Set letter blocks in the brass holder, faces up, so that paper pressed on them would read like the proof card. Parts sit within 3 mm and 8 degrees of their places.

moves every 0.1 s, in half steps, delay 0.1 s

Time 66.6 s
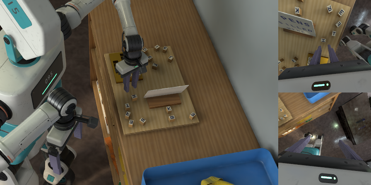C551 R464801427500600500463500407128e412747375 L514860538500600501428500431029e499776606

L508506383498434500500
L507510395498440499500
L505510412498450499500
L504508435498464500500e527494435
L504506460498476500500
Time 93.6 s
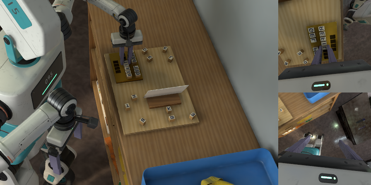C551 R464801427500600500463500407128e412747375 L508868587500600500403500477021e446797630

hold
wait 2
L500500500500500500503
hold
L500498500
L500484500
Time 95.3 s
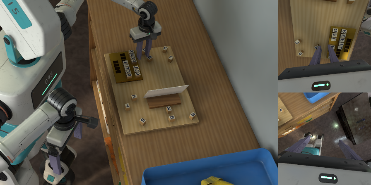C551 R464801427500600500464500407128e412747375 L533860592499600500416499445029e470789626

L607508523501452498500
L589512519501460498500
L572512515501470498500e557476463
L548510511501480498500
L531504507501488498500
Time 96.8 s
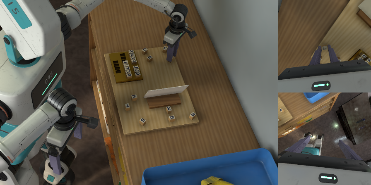C551 R464801427500600500463500407128e412747375 L560868597500600500445500416029e490782615

L498508500500500500471
hold
L500500500
L500486500
L498470500500498500500
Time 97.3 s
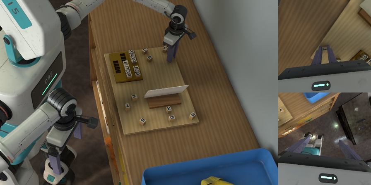C551 R464801427500600500463500407128e412747375 L560868597500600500445500416021e489782615

L492458500500488500500
L483456498500472500500
L468468496500448500500
L451484494498426500500
L432490492498412500500
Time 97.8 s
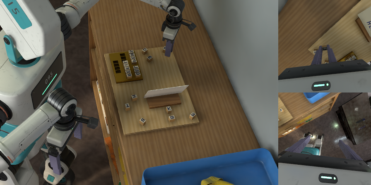C551 R464801427500600500463500407128e412747375 L553859597501600500480500402021e482783620

L418490492500404502500
L411492489500400502500
L407496490499400502500e426540525
L405502491499402502500e421546522
L406506488499402502500e423544515
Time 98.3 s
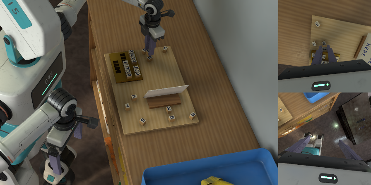C551 R464801427500600500463500407128e412747375 L529857594501600500567499426021e461794628

L413508489499400502500e428534510
L421508491499400502500e437530503
L436510493499406502500e447524501
L453510495500416502500e462522497
L467508498500440502500
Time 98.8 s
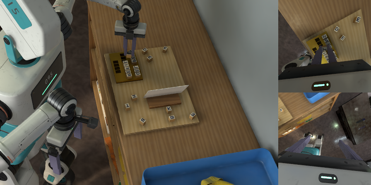C551 R464801427500600500464500407128e412747375 L509859592501600500600499506021e444802629

L481504497499464502500
L491506498499482502500
L498506500
L500504500
L500502500
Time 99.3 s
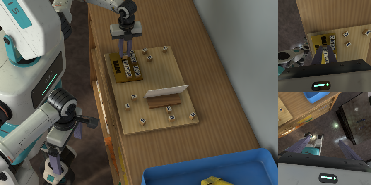C551 R464801427500600500464500407128e412747375 L507861592500600500597501523021e442803629

hold
hold
L500510500
L500520500
L500520500
L500518500
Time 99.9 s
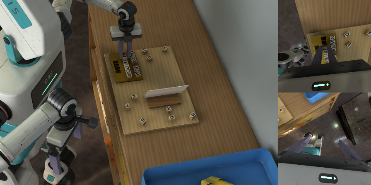C551 R464801427500600500463500407128e412747375 L507864592500600500597500523021e442802629

L500514500
L500512500
L500510500
L500510500
hold
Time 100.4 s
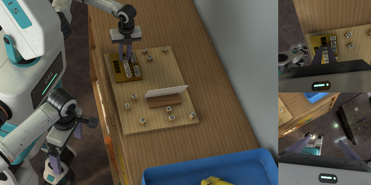C551 R464801427500600500463500407128e412747375 L507867592500600500597500523021e442802629

L500502500
hold
hold
L500500500500500500510
L500500500500500500505
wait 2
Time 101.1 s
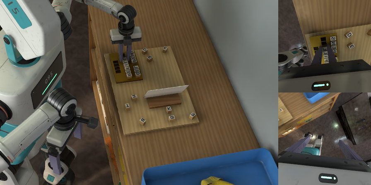C551 R464801427500600500463500407128e412747375 L507868592500600500597500523031e441802629

hold
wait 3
L500500500500500500503
hold
L500492500
L500478500e500504500
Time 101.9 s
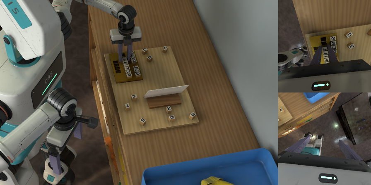C551 R464801427500600500463500407128e412747375 L507867592500600500597500523029e442802629

L504472501500506500500e506508499
L511480503500516500500
L521490509500536500500
L535492516500558500500
L551490522502576500500e540480502
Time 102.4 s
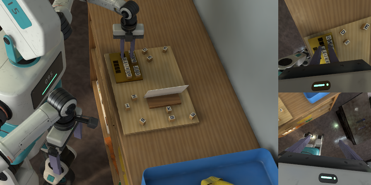C551 R464801427500600500463500407128e412747375 L510862593500600499600500503029e444802629

L567490529502588500500e551480499
L576492532500594500500e555474498
L583494537500594498500e560472493
L585498536500594498500e562468491
L586500538500594498500e566464485
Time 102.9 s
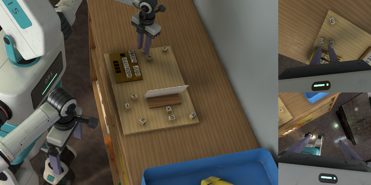C551 R464801427500600500464500407128e412747375 L533860603500600499561500421029e462793628

L581506535502594500500
L574508531501596498500
L561510528500592498500
L549510523500584498500
L537508515501568498500
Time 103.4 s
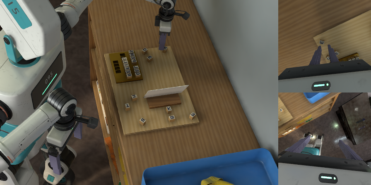C551 R464801427500600500463500407128e412747375 L551862611499600499479499402029e478785622

L523506511501546498500
L512504505500524498500
L505506503
L500506500502502500500
hold
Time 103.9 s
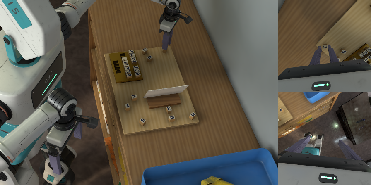C551 R464801427500600500463500407128e412747375 L555864612500600500458500409029e481784621

L500500500500500500500
hold
hold
L500508498
L500516498500502500500
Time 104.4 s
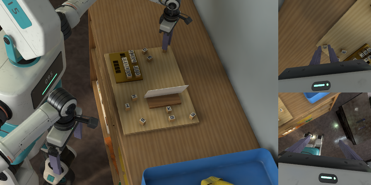C551 R464801427500600500463500407128e412747375 L554864612500600500458500409029e481784621

L500522498
L500522500500500500483
L500514500
L500506500500500500471
hold
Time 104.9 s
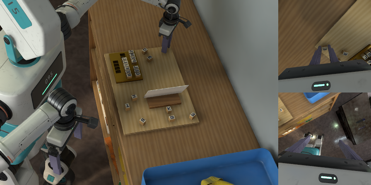C551 R464801427500600500464500407128e412747375 L554869612500600500457500410021e482784620

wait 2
L500500500
L500486500
L498470499500498500500
L491458498500490500500
L484456496500476500500
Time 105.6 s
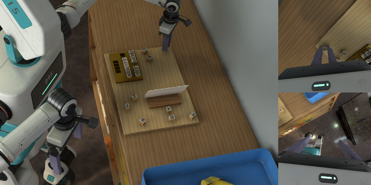C551 R464801427500600500463500407128e412747375 L554864612500600500459500409021e480785621

L471468491500452500500
L455484486500430500500
L439490480499418502500
L426490475499410502500
L417494473500406500500e431536519
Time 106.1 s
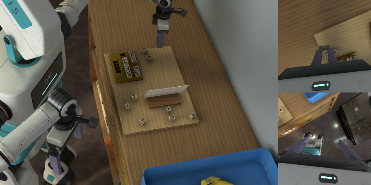C551 R464801427500600500463500407128e412747375 L542858608500600500516500401021e467789627

L413496472500404500500
L412500471499404502500
L413506472499404502500
L421508474499406502500e439530503
L431510478499406502500e448530499
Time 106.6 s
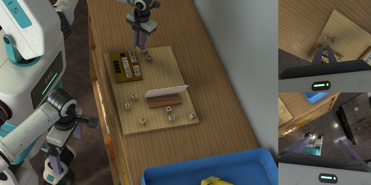C551 R464801427500600500463500407128e412747375 L518858601501600501588500452021e447798630

L444510481499412502500e456520499
L455510486499422502500e463512499
L471506491498444500500e476512496
L484504494500466500500
L493506498500484502500
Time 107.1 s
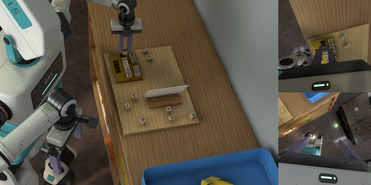C551 R464801427500600500464500407128e412747375 L506859597501600500598499519021e439803629

L498508499
hold
hold
L500500500500500498500
hold
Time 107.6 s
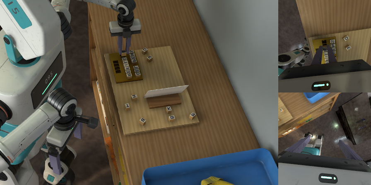C551 R464801427500600500463500407128e412747375 L505861597500600500597500523021e438803629

hold
L500510502
L500520502
L500520500
L500516500
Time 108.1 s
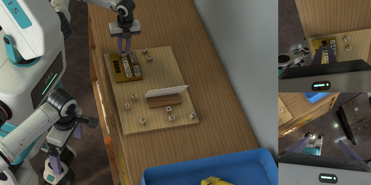C551 R464801427500600500463500407128e412747375 L505863597500600500597500523021e438802629

L500514500
L500512500
L500512500
L500510500
L500506500
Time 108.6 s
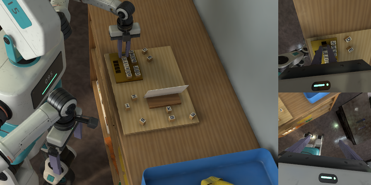C551 R464801427500600500463500407128e412747375 L505867597500600500597500523021e438802629

hold
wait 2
L500500500500500500510
L500500500500500500505
hold
hold
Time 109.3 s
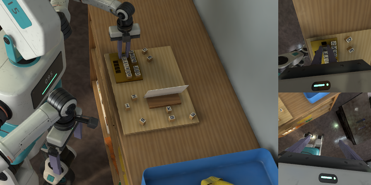C551 R464801427500600500463500407128e412747375 L505868597500600500597500523024e437802629

hold
L500500500500500500503
L500492500
L500476500e502504500
L502472500500498500500e506506499
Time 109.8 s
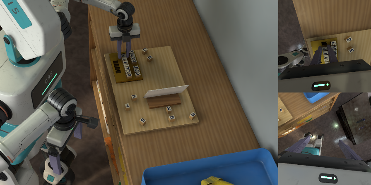C551 R464801427500600500463500407128e412747375 L505866597500600500597500523029e437802629

L504484501
L516492506500490500500
L533492515500480500500
L555492523500468500500
L574494533500454500500
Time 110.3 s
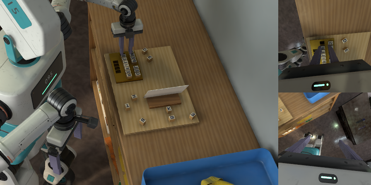C551 R464801427500600500464500407128e412747375 L511862599500600500594500534029e444801630

L579500536500450500500e565484498
L572504531500452500500
L553506524500462500500
L535506516502476500500
L519506510501486498500
